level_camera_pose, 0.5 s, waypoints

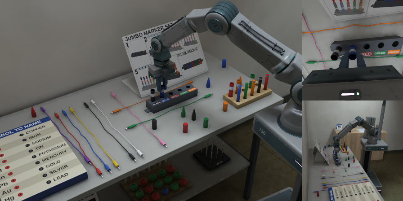R 26 964 1468, 0 100 -1, 85 0 53, 19. Base. Camera 1055, -1 58 82, 100 2 0
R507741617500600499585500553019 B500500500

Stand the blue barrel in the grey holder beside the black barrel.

R507742617499600499584501554034
